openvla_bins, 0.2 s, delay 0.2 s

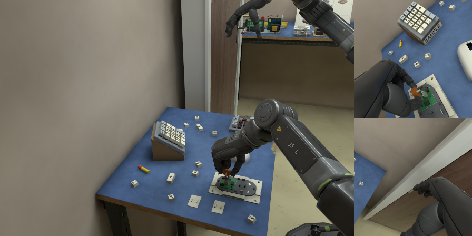R 249 -310 1013, 5 86 51, -89 -19 41, 96, tips 15 -12 123, 21 106 124, 4 106 125, -13 107 122, -28 104 102. L 137 146 744, 6 86 50, 94 13 -33, 8, tips 15 -31 124, 15 -63 125, 7 -45 63, -11 -43 56, -22 -41 51. Base. Camera 560, -5 -86 -50

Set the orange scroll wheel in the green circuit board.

128 128 128 128 128 128 255 128 128 128 128 128 128 128 128 128 128 128 128 128 128 128 128 131 130 127 127 127 0 128 128 128 128 128 128 128 128 128 128 128 128 128 128 128 128 128 128
